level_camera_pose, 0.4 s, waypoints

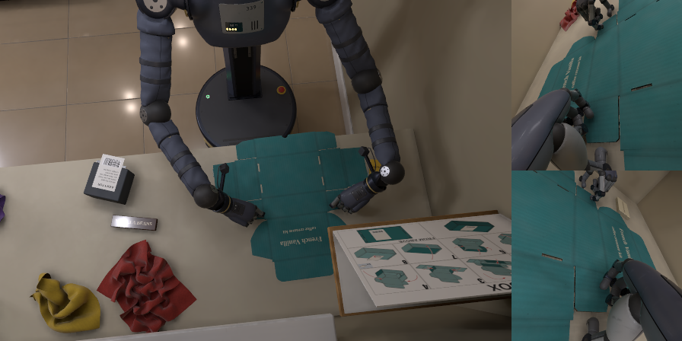R -27 1281 176, 7 100 -2, 95 -7 -30, 27, tips 15 18 106, 16 76 107, 6 44 75, -10 40 67, -21 39 60. L 300 1281 218, -5 100 -4, 85 7 53, 28, tips 16 -17 107, 16 -77 107, 6 -44 75, -10 -40 66, -21 -40 59. Base. Camera 1279, 0 97 24, 100 0 0
R493820294507600498595493470027t500500500i500500500m500500500r500500500l500500500 L575820304495600496585507553028t500500500i500500500m500500500r500500500l500500500 B500500500

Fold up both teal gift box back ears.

R496821294507600498595493470030t502498501 L572821303494600496584507553029t501501500i499500500
